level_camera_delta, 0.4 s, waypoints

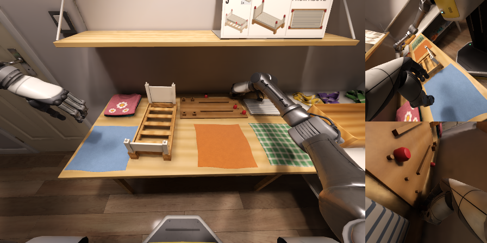R 366 476 740, 14 77 62, -97 0 23, 6, tips 16 34 134, 17 65 135, 7 47 70, -11 45 62. L -393 294 310, 0 99 14, -100 0 -1, 49, tips 13 -18 134, 25 -84 135, 6 -83 135, -11 -84 131. Base. Head 0 45. Camera 1276, 0 71 70, 100 0 0

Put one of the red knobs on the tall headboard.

R498491498500500500494t501510497i501490497m500501498r500501498 L500500500500500500499t500500500i500500500m500500500r500500500 B500500500
